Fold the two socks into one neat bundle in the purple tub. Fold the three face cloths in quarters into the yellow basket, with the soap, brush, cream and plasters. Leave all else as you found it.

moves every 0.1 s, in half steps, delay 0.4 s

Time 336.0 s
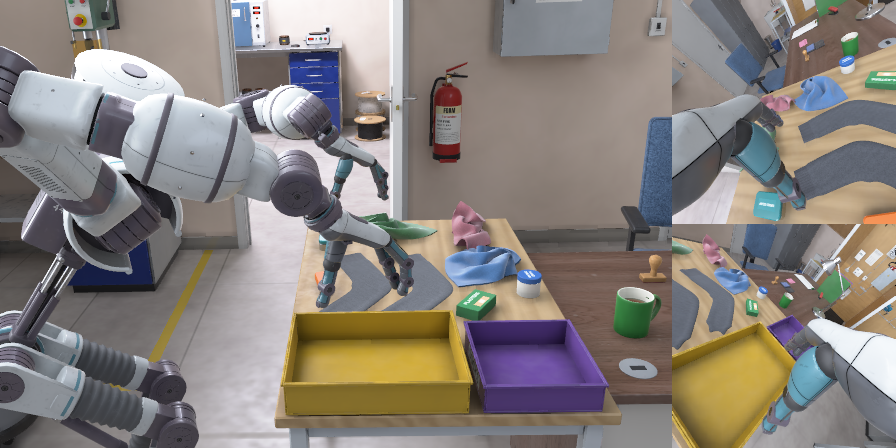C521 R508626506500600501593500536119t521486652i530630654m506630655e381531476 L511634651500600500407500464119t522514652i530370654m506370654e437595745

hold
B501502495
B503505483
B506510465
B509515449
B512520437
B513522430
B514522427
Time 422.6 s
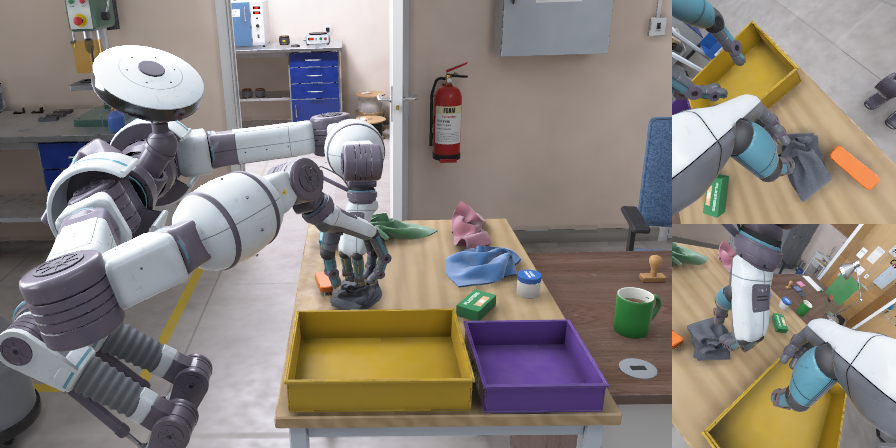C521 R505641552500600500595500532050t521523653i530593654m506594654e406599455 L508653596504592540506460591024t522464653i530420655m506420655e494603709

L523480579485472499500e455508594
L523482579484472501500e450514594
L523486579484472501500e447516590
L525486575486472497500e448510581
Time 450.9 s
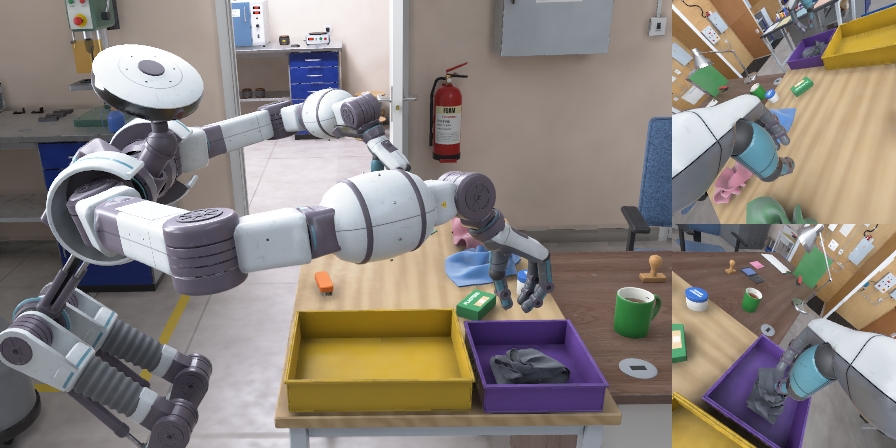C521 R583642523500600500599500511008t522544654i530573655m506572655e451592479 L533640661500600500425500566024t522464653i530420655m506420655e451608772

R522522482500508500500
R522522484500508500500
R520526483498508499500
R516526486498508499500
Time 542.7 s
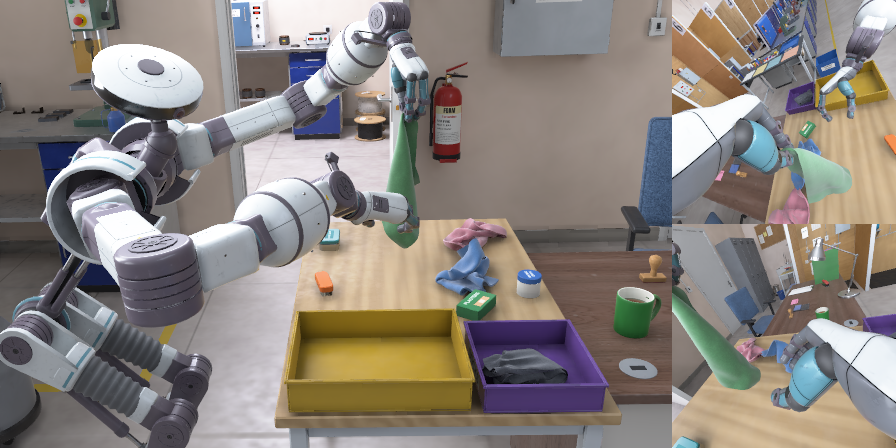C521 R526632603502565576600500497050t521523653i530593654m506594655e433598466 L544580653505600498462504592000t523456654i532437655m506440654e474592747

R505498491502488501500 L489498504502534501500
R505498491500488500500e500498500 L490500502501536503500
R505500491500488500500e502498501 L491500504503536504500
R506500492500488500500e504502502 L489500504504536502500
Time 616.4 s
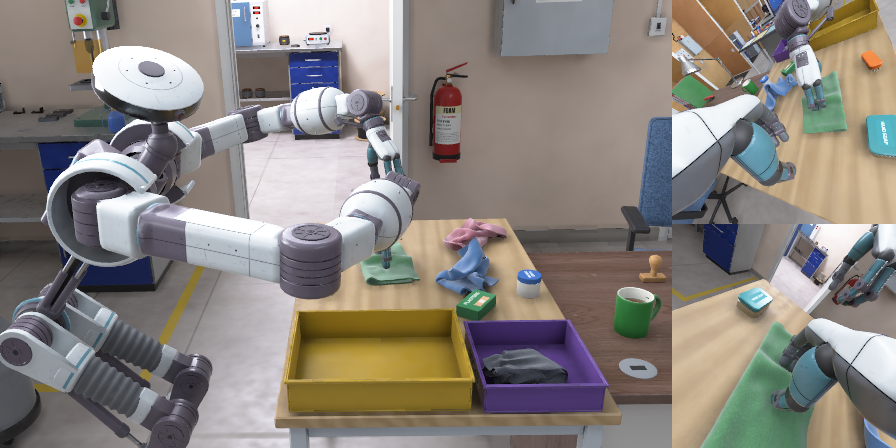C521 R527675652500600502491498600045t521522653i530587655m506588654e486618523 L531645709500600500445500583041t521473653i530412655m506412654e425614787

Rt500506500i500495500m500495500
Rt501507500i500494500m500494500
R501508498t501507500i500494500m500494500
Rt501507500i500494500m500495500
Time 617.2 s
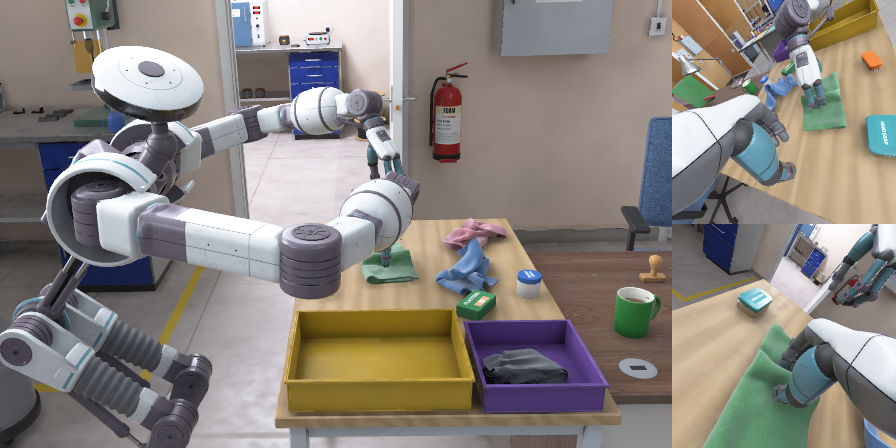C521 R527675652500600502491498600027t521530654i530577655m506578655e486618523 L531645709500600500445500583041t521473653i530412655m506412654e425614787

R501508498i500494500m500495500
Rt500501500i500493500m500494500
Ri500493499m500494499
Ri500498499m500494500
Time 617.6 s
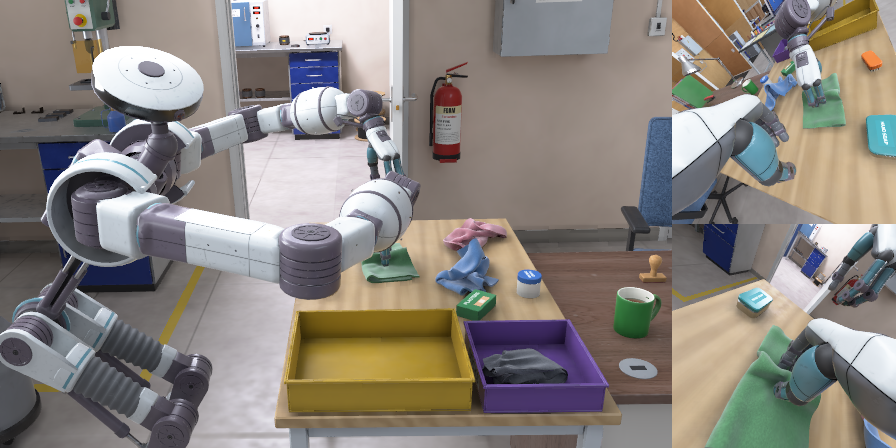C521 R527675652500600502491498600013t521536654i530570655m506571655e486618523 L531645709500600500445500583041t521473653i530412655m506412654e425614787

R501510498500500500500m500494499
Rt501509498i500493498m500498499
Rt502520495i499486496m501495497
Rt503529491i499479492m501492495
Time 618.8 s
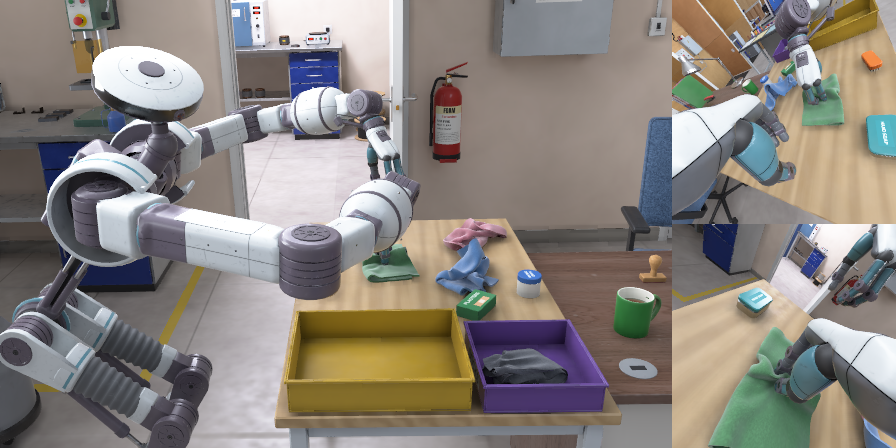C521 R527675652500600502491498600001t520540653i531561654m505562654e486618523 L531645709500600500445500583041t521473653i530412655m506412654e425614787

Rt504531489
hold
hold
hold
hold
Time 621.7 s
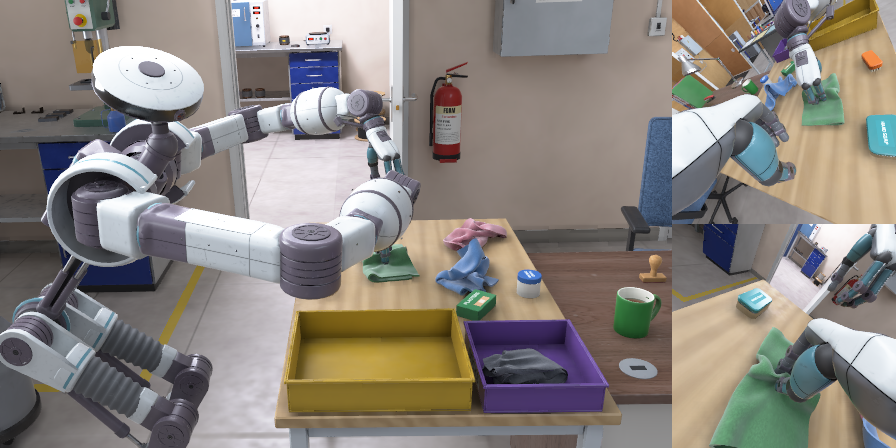C521 R527674652500600502491498600001t521541653i531562655m506563655e486618523 L532645709500600500445500583041t521473653i530412655m506412654e425614787

R500466500498502499500e502474501
R503464499e502470501
R503464499497504501500
R501466498 L500500500
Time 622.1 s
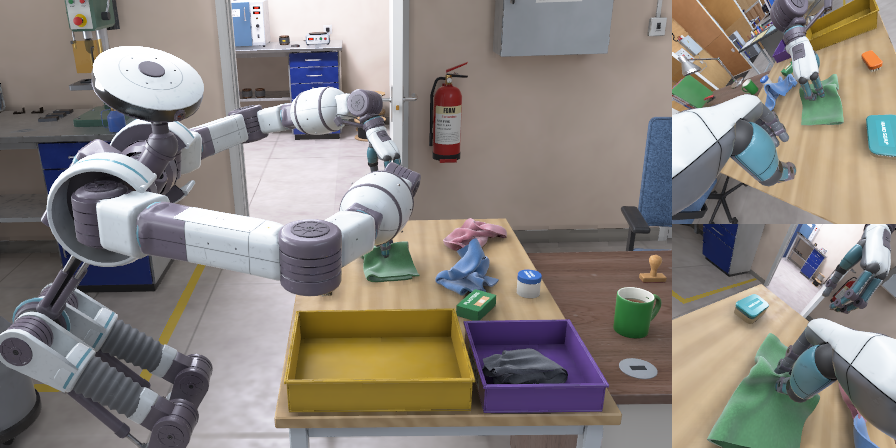C521 R527668652500600503491497600000t520541653i531562655m505562654e486615523 L531645709500600500445500583041t521473653i530412655m506412654e425614787

R501466498
R502470496500502500500
R502472496499504502500
R501478498
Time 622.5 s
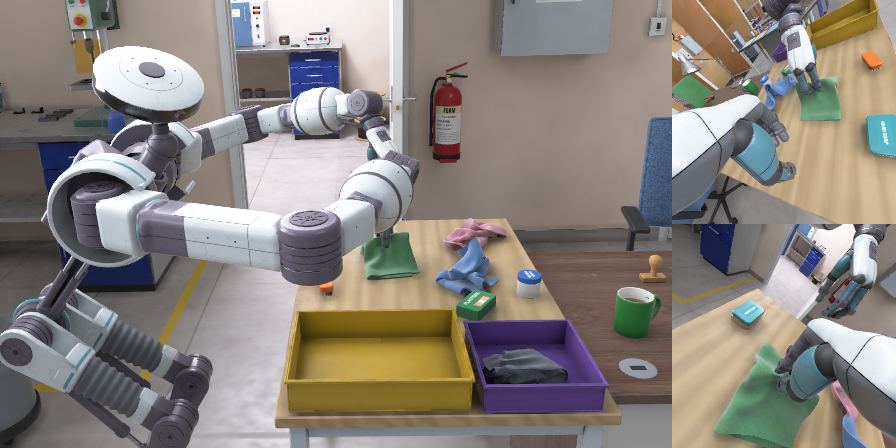C521 R527660652500600501493499600000t520541653i531562655m505562654e486610523 L531645709500600500445500583041t521473653i530412655m506412654e425614787

R500484500498502499500
R500492500
hold
hold
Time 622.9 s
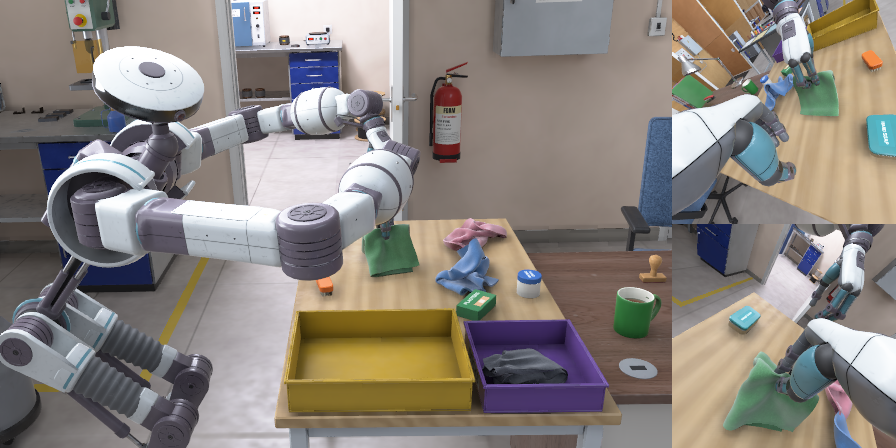C521 R528655651499600501495499600000t520541653i531562655m505562654e486607523 L531645709500600500445500583041t521473653i530412655m506412654e425614787

hold
hold
R499490497500502500500e497488496
R501478494500506500500e494480490
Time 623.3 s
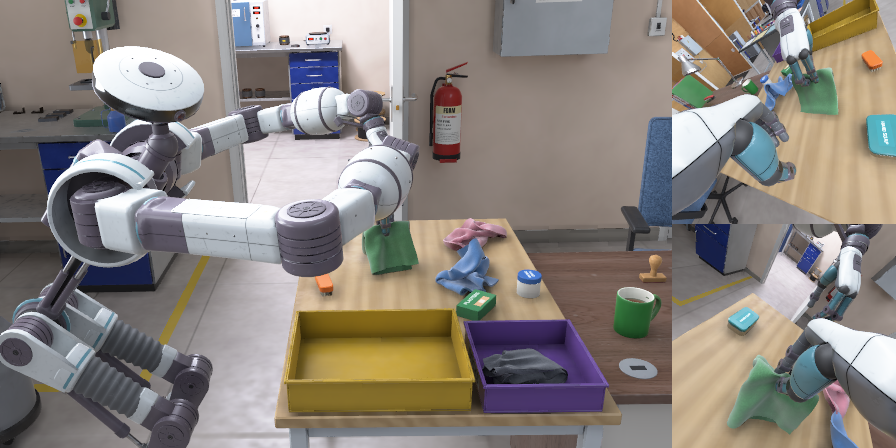C521 R528654651500600500495500600000t520541653i531562655m505562654e486606523 L532645709500600500445500583041t521473653i530412655m506412654e425614787

R501462489500508500500e494472490
R500456487500510500500e493474487
R501448485502514501500e490470484
R502448483502518501500e488466483
R502456479500520500500m502490495e486466479
R503470477500522500500e482470473
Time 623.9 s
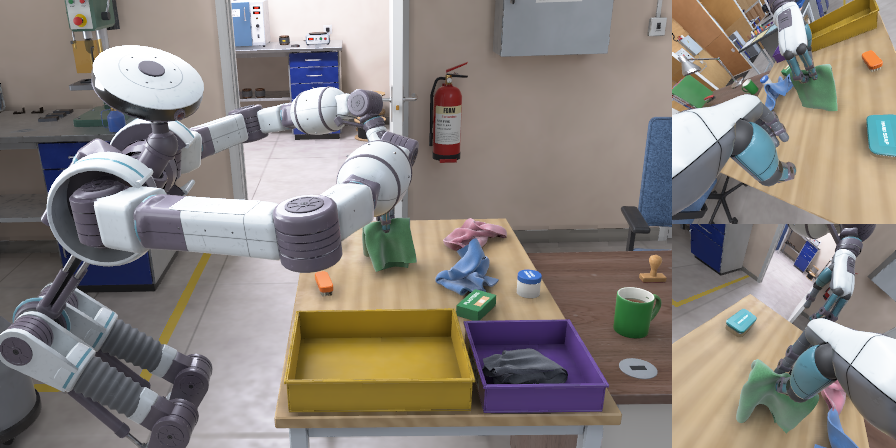C521 R528648650500600500501500600000t520541653i531562655m505562654e485602521 L531646709500600500445500583041t521473653i530412655m506412654e425614787

R503478477500526500500
R503482477500530500500
R502482474500530500500
R503484472500530500500
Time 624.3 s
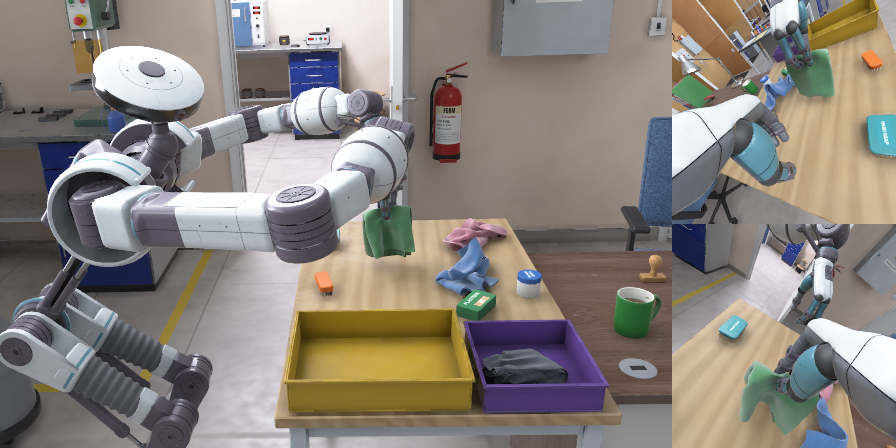C521 R528639646500600500512500599000t520541653i531562655m505563655e482595516 L531645709500600500445500583041t521473653i530412655m506412654e425614787

R504484471500532500500
R504486471500532500500e476470472
R502488470500530500500e477470475
R503490468500530500500e477474475
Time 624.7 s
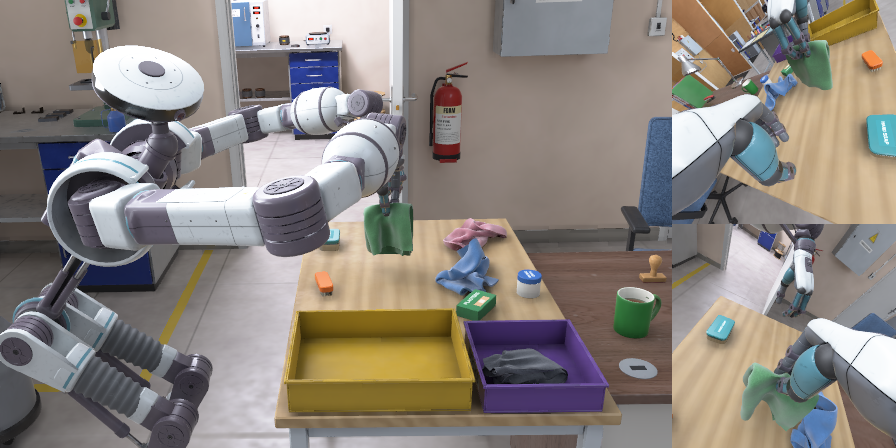C521 R529636641500600500532500595000t519542653i531561655m506563655e478590510 L532645709500600500445500583041t521473653i530412655m506412654e425614787

R504488466500532500500
R503492463500532500500
R503492463500530500500
R506494462498530499500
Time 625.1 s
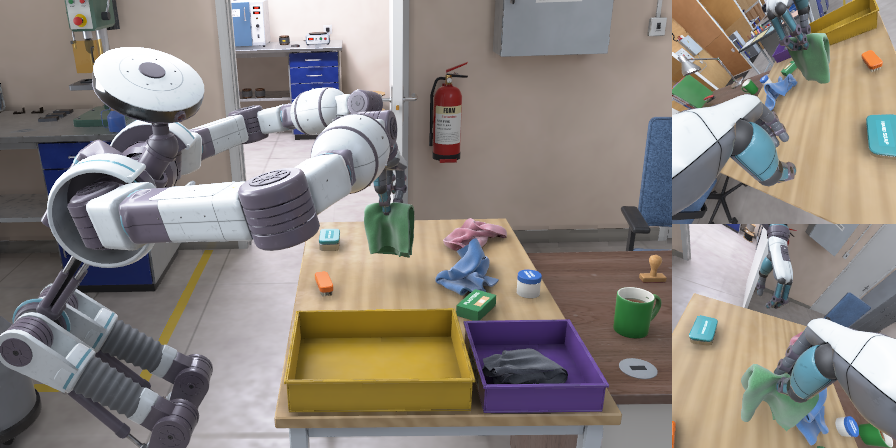C521 R530633635500600500552500585000t518542653i531561654m506563655e473584505 L532645709500600500445500583041t521473653i530412655m506412654e425614787

R507494461498532499500
R505494460498532499500e480480483
R503496463500528500500e479482480
R504496466500524500500
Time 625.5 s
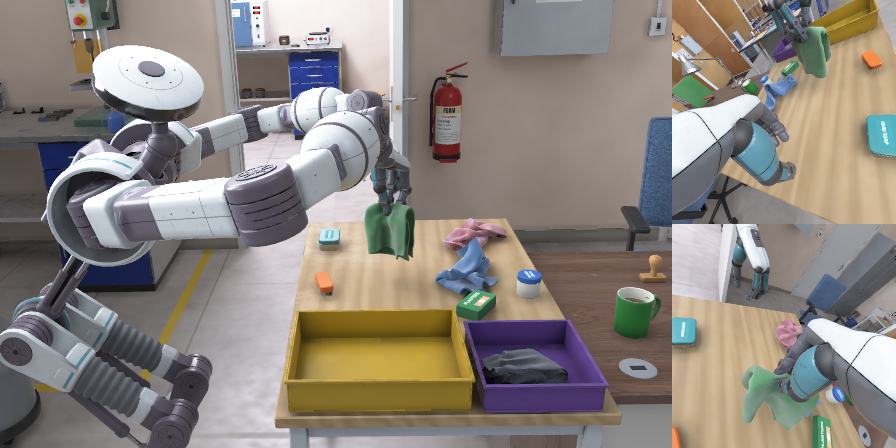C521 R530632627499600501570500572000t518542653i531560654m506563655e469582500 L531645709500600500445500583041t521473653i530412655m506412654e425614787

R502498474500518500500
R503502481498514499500
R501500489
hold
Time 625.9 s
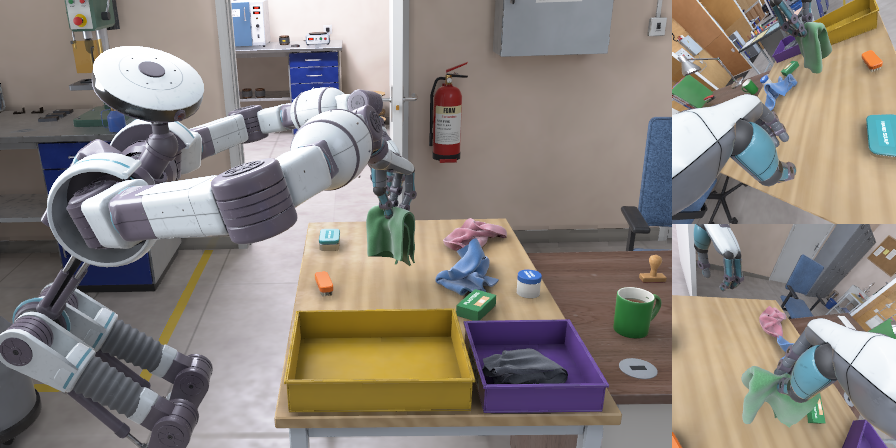C521 R531630620500600501583500555000t517542653i531560654m506563655e465579497 L531645709500600500445500583041t521473653i530412655m506412654e425614787

R500498500
hold
R500500500500502500500
hold
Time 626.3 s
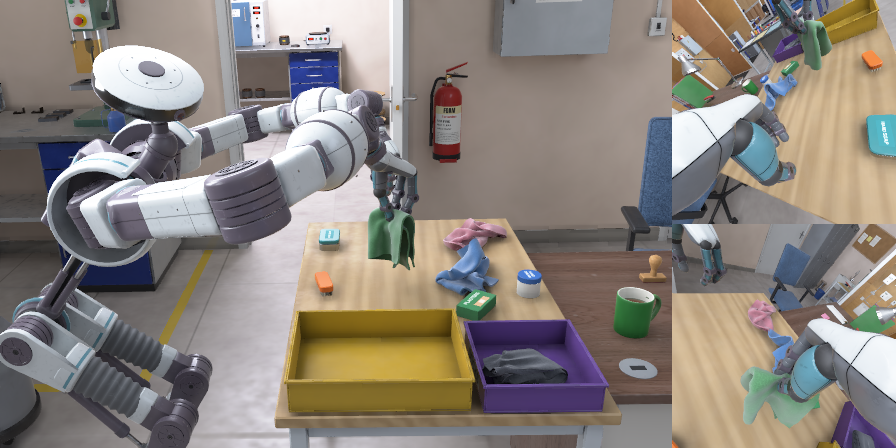C521 R532631616500600500588500548000t517542653i531560654m506563655e464578495 L532645709500600500445500583041t521473653i530412655m506412654e425614787

R500500500
hold
hold
hold
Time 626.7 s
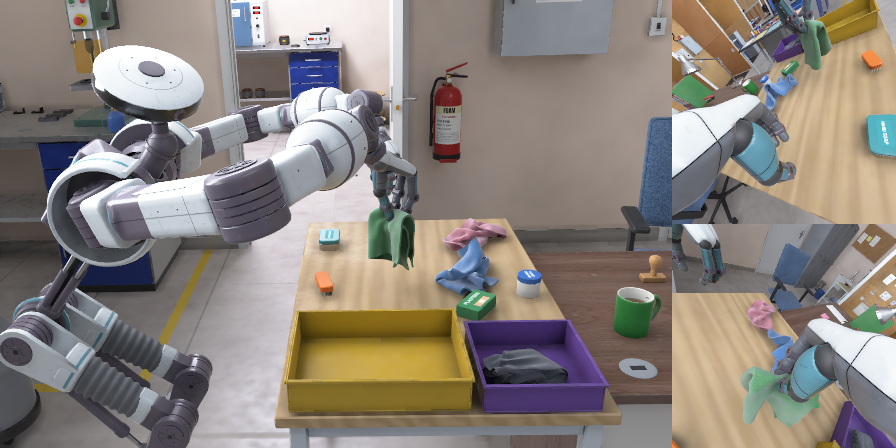C521 R532630616500600500588500548000t517542653i531560654m506563655e464578496 L532645709500600500445500583041t521473653i530412655m506412654e425614787

hold
hold
hold
hold
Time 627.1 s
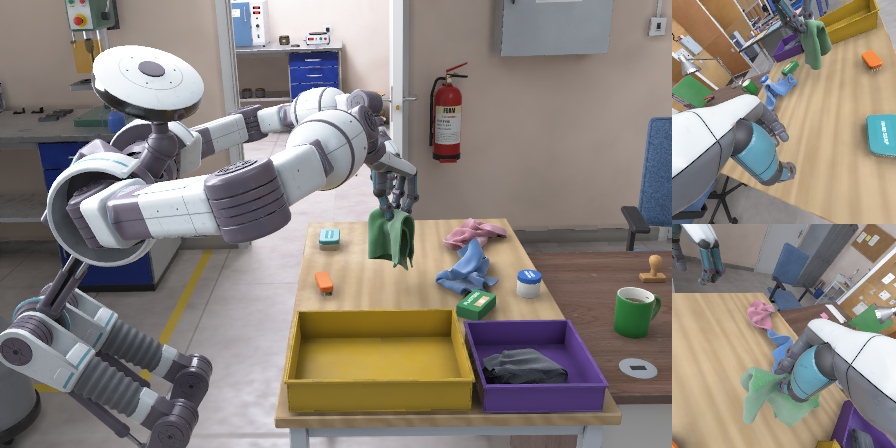C521 R532630616500600500588500548000t517542653i531560654m506563655e464578496 L532645709500600500445500583041t521473653i530412655m506412654e425614787

hold
R496498489 L501500498
R492496476500504500500 L504500497
R487492460501506498500 L505498496
R483490449501508498500e462498460 L506498492
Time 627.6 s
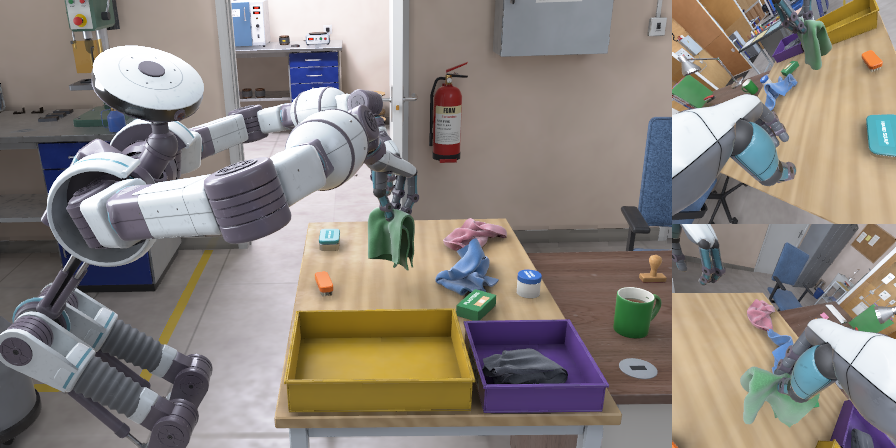C521 R532630616500600500588500548000t517542653i531560654m506563655e464578496 L532645709500600500445500583041t521473653i530412655m506412654e425614787

R481490436501508498500e454502454 L506498492
R476490432501510498500e448506449 L507498490
R475492429501510498500e444510447 L509496491
R474490428501512498500e441510448 L510498489
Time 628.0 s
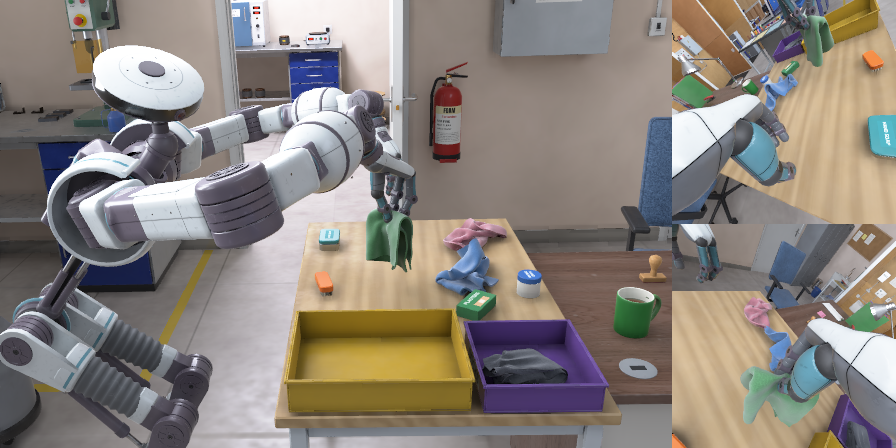C521 R530629609501600501589499545000t517542653i531560654m506563655e459579490 L532645708500600500445500583041t521473653i530412655m506412654e426614787

R475492426501512498500e440514449 L510498489
R474492428501510498500e440518451 L510498489
R473494430501510498500e438514455 L510496489
R473496430499510497500 L510498489
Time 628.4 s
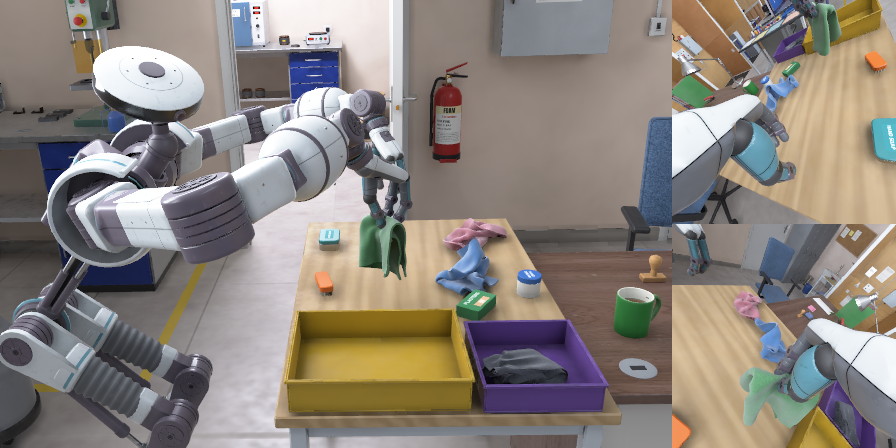C521 R525627595503600502592496538000t517542653i531560654m506563655e447580479 L534645706500600500445500583041t521473653i530412655m506412654e429614786

R473496430499512497500 L511498488
R473498430501512498500 L511500488
R473498430501510498500e440542463 L513498488
R471498429501510498500 L513498488
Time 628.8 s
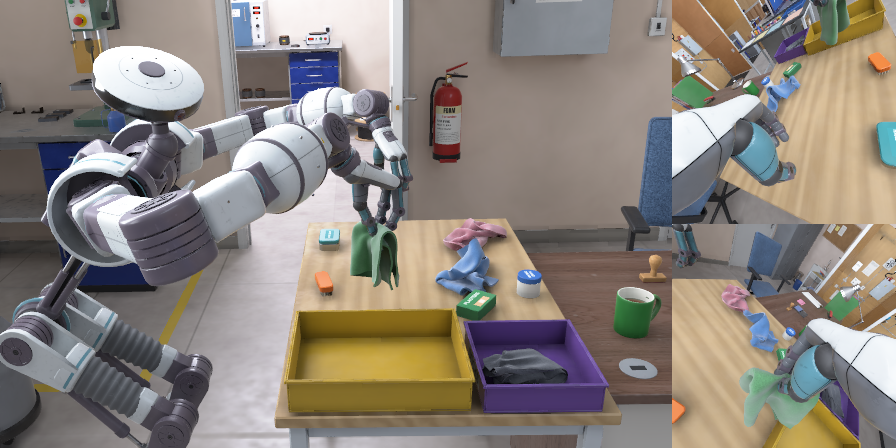C521 R519626580506600502595494531000t516542653i531560654m506563655e434584469 L536644704500600500445500583041t521473653i530412655m506412654e431614785

R470500431500510496500 L511498488500498500500
R469500433500510496500 L511498488500496500500
R467502432500510496500 L511498488
R467502432499512497500 L513498488500498500500
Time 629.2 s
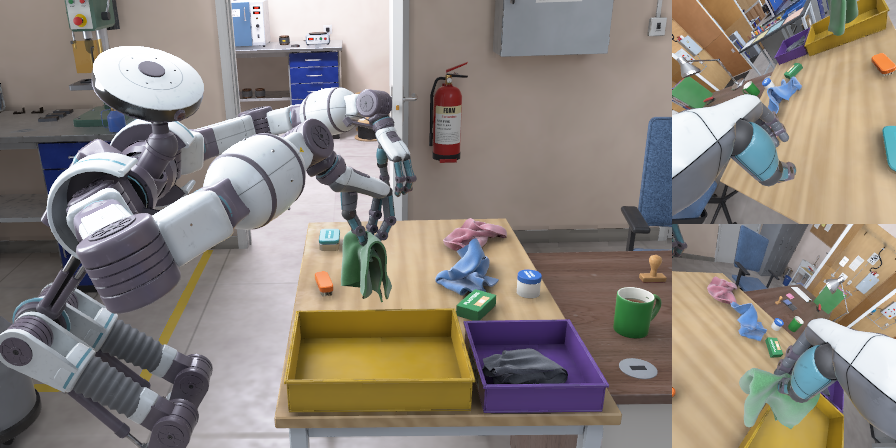C521 R514626566508600503597492524000t516542653i531560654m506563655e421592462 L539644701500600500445500583041t521473653i530412655m506412654e434615783

R467504432499512497500 L514500487500496500500
R467504432500510496500 L514498487
R465506433500510496500 L512498486500496500500
R465508433500510496500 L512498486
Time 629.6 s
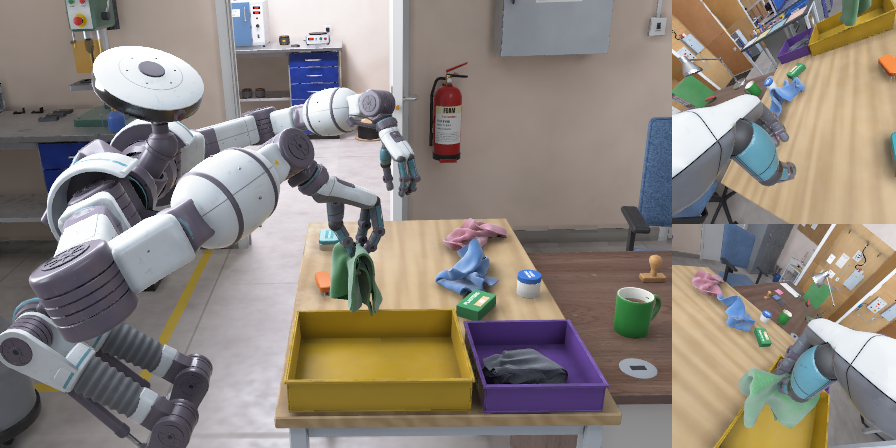C521 R507626552512599502598488517000t516542653i531559654m506563655e406598456 L541644699500600500443500582041t521473653i530412655m506412654e437615781

R464508434500510496500 L514498487500496500500
R465508433500510496500 L514500487
R464508434500512496500 L514498485500496500500
R464510434499512497500e417536500 L514498485
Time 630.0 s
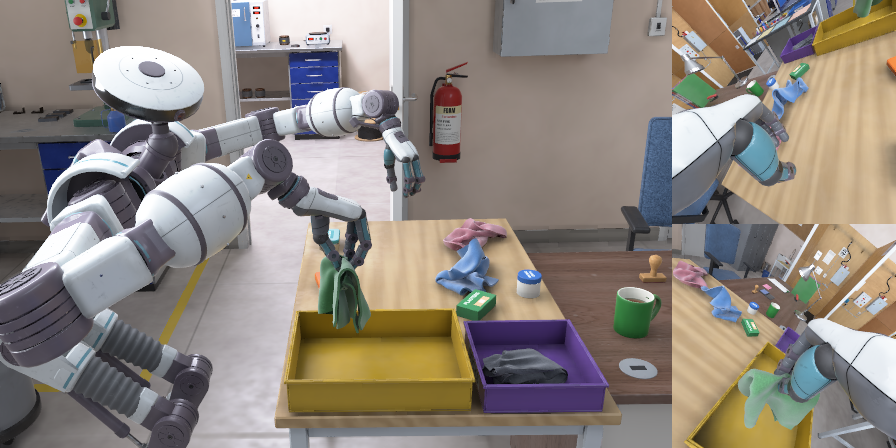C521 R500627536515599501598484509000t516542653i531559654m506564655e389605452 L544643696500600500441500581041t521473653i530412655m506412654e440615780

R466512440501510498500e427538503 L514498487501496498500e510494494
R470510449501508498500 L511500488
R477506461499506497500 L510496489
R481508470499504497500 L505500494500498500500
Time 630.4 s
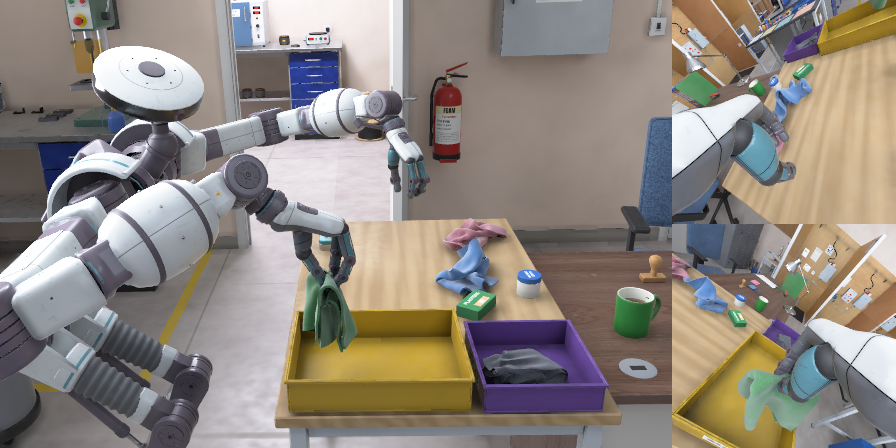C521 R493629524519598500598481502000t516542653i531559654m506564655e372611451 L547643693499600500439500579041t521473653i530412655m506412654e444615778

R490504484 L504500497
R496500494500502500500
hold
hold
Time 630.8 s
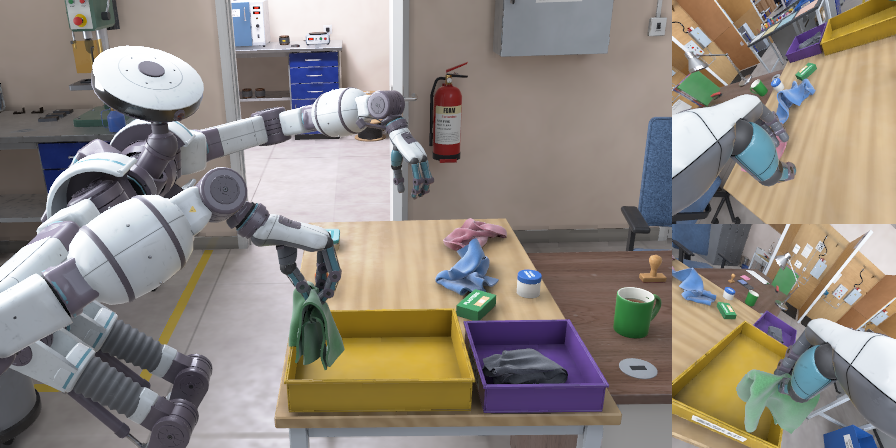C521 R488630515521598500598479498000t516542653i531559654m506564655e361617452 L549643691500600500437500578041t521473653i530412655m506412654e445614776

hold
L500500500
hold
hold
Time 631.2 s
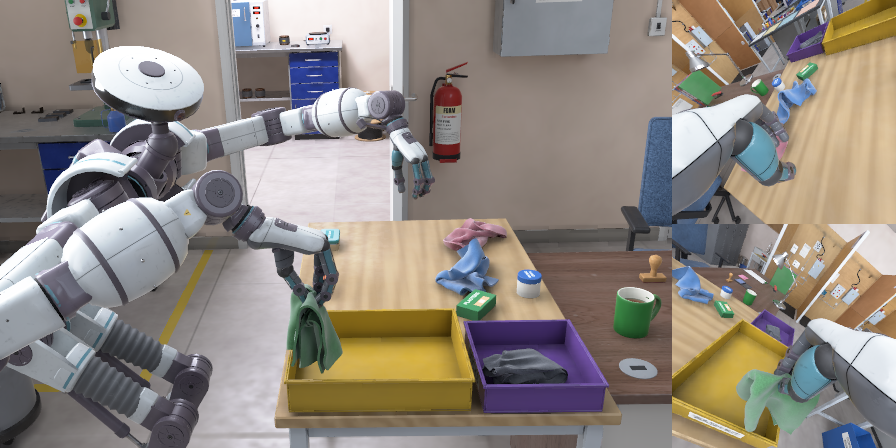C521 R488630515520598499598480497000t516542653i531559654m506564655e360617453 L549643691500600500437500578041t521473653i530412655m506412654e445614776

hold
hold
R501502503
R500506504501500503500
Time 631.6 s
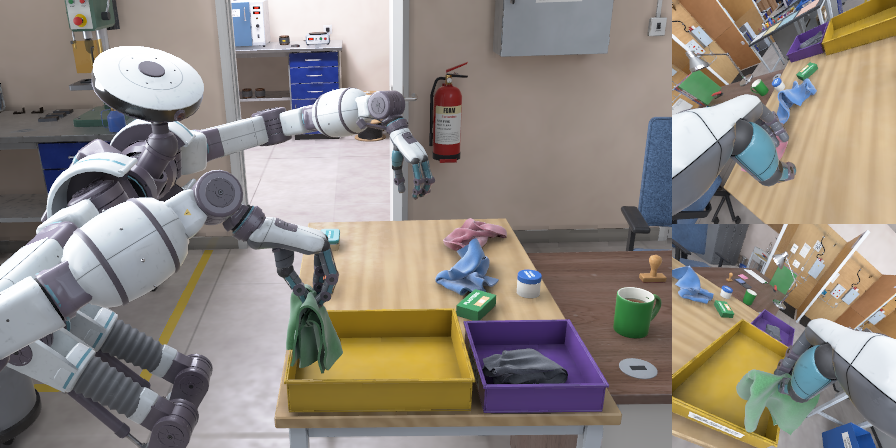C521 R488630515520598499598480497000t516542653i531559654m506564655e360617453 L549643691500600500437500578041t521473653i530412655m506412654e445614776

R501510507500500504500
R501510507500500504500
R501510507500500504500
R499510506500500504500
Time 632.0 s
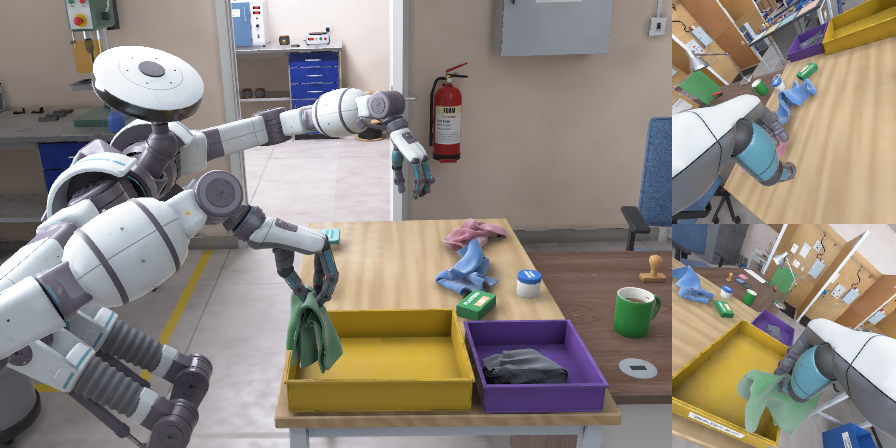C521 R488631515520598500598480497000t516542653i531559654m506564655e360617453 L549643691500600500437500578041t521473653i530412655m506412654e445614776

R501510507500500504500
R501508507500500504500
R501508507502500505500
R501510507502500505500
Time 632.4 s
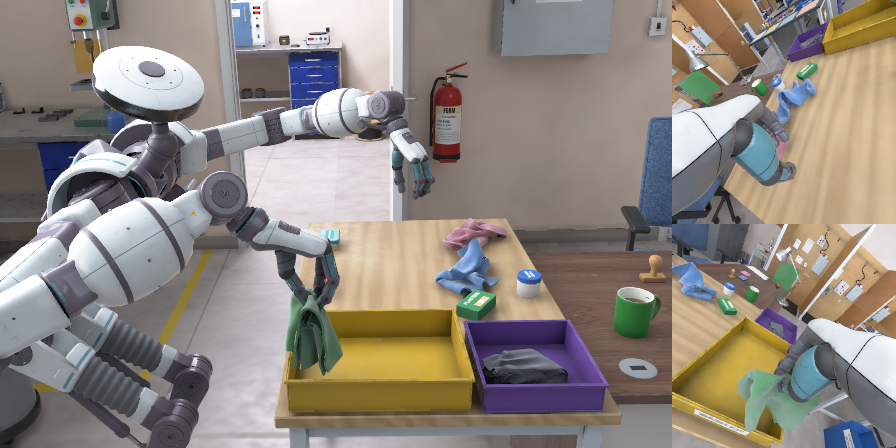C521 R488633516517599500599483497000t516542653i531559654m506564655e362616452 L549643691500600500437500578041t521473653i530412655m506412654e445614776

R502510505500500504500
R500510504500500504500
R500510504500500504500
R500512504499500506500
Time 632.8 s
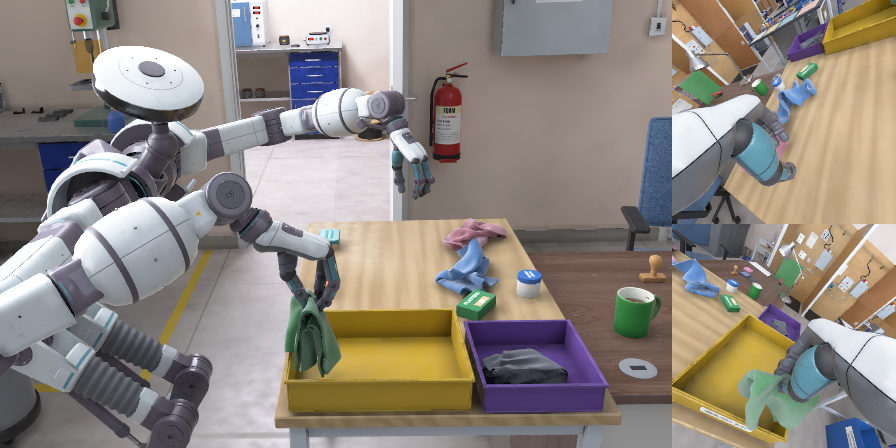C521 R488635518513599500599487497000t516542653i531559654m506564655e364615452 L549643691500600500437500578041t521473653i530412655m506412654e445614776

R503512504499500506500
R503512504500500504500
R502510501500500504500
R499510502500500504500
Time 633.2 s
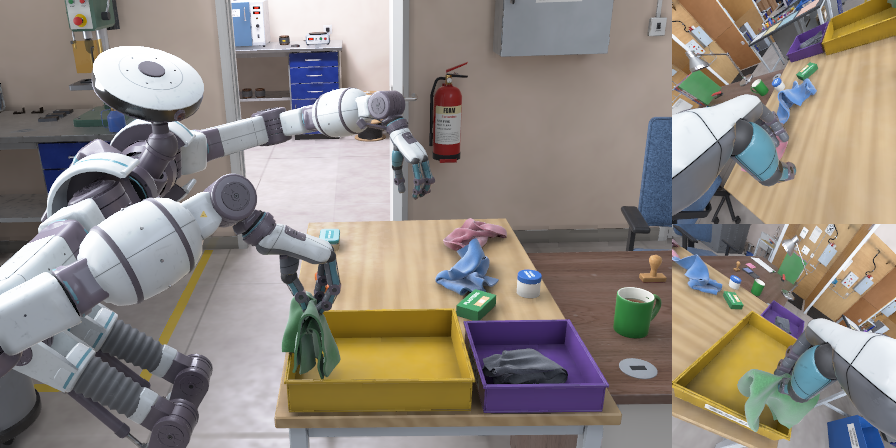C521 R488638519509600500600491498000t516542653i531559654m506564655e366614452 L549643691500600500437500578041t521473653i530412655m506412654e445614776

R499512502500500504500
R501512503500500504500
R502512501500500504500
R502512501500500504500
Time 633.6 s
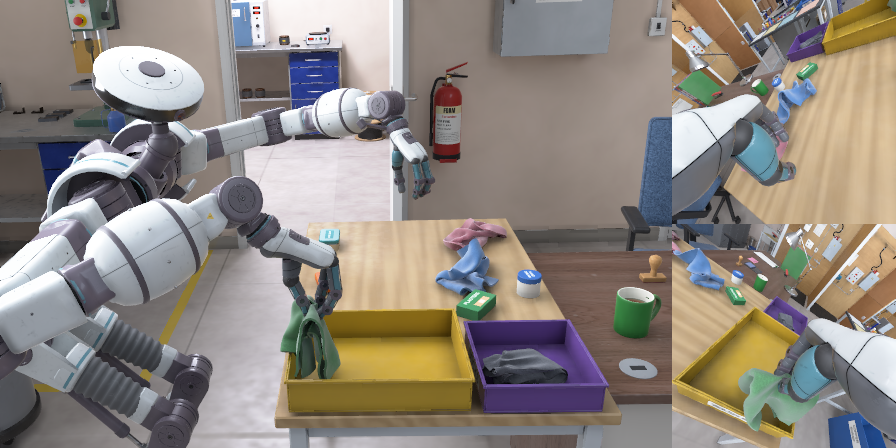C521 R488640519506600500600494498000t516542653i531559654m506564655e368613452 L549643691500600500437500578041t521473653i530412655m506412654e445614776

R502512501500500504500
R502512501500500504500
R502512501500500504500
R500512500500500504500
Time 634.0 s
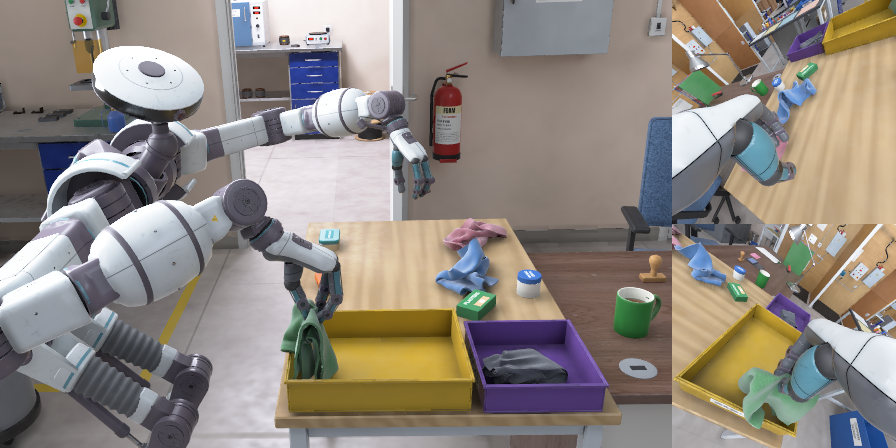C521 R488642520503600500600497498000t516542653i531559654m506563655e369613452 L549643691500600500437500578041t521473653i530412655m506412654e445614776

R500512500500502504500
R500512500500502504500
R502512501500500504500
R502512501500500504500
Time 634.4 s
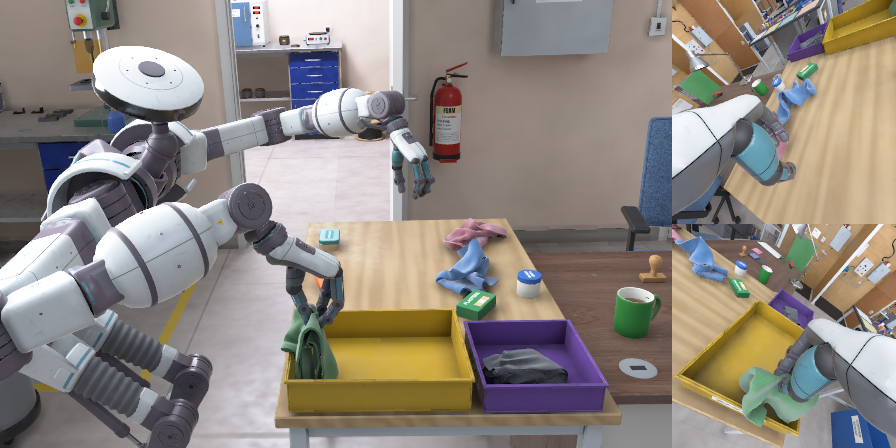C521 R488645520500600500600500498000t516542653i531559654m506563655e371612451 L549643691500600500437500578041t521473653i530412655m506412654e445614776

R502512501500500504500
R502512501500500504500
R502512501
R502512501501500503500
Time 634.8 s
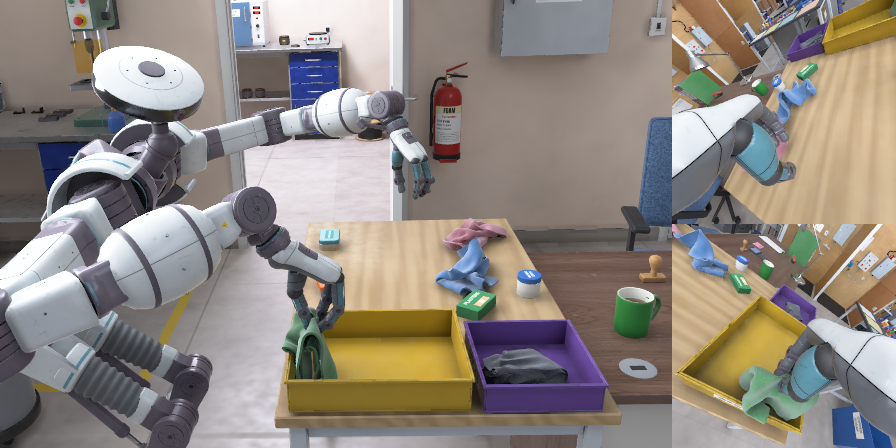C521 R488648520496600500600503497000t516542653i531559654m506563655e372612451 L549643691500600500437500578041t521473653i530412655m506412654e445614776

R502512501500500504500
R502512501500500504500
R502512501500500504500
R501508498
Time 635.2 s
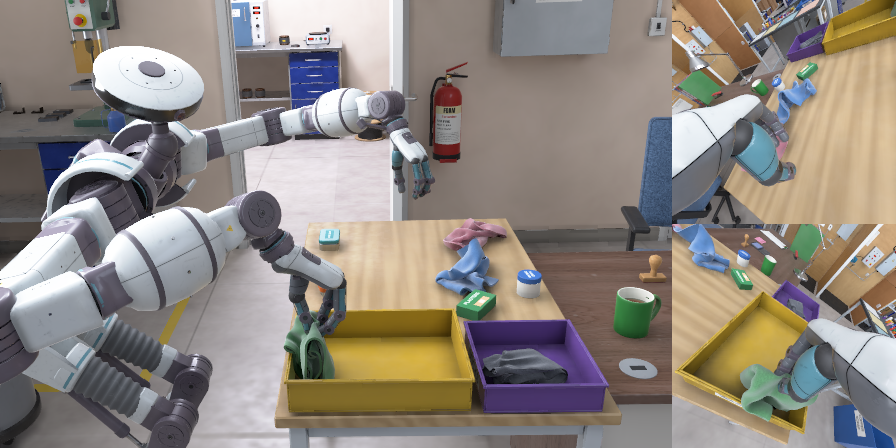C521 R488650520494600500600506497000t516542653i531559654m506563655e373611451 L549643691500600500437500578041t521473653i530412655m506412654e445614776

hold
R500500500
hold
hold
